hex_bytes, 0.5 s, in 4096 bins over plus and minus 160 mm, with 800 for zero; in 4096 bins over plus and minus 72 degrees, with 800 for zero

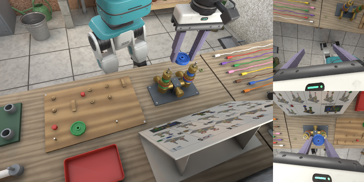R 173 370 391, -1 100 0, -98 -1 -18, 53. L 321 251 745, 0 100 0, -82 0 -57, 128. Base. Camera 1429, 5 83 56, 100 -6 0

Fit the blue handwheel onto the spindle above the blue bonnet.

7574A28A58057F9732AA5800800800800800800000800800800
